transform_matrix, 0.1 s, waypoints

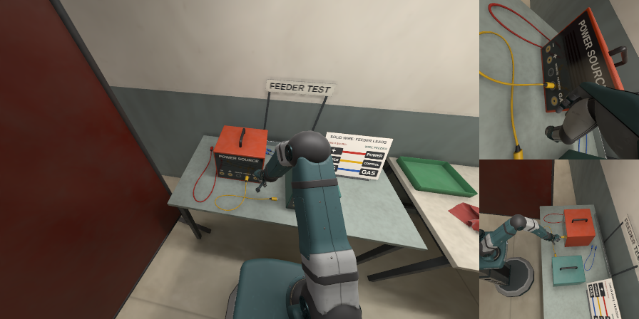R 584 164 958, 10 -28 -96, 75 65 -11, 19, tips 15 23 124, 15 71 126, 7 44 74. Base. Camera 18 189 1749, 67 13 -73, 19 -98 0
matrix: -0.650 0.753 0.100 0.584 0.709 0.649 -0.276 0.164 -0.273 -0.109 -0.956 0.958; gripper: 0.019; thumb: 0.015 0.023 0.124; index: 0.015 0.071 0.126; middle: 0.007 0.044 0.074
base: 0.000 0.000 0.000

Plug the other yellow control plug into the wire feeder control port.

matrix: -0.416 0.908 0.044 0.578 0.895 0.418 -0.156 0.124 -0.160 -0.026 -0.987 0.947; index: 0.015 0.070 0.126
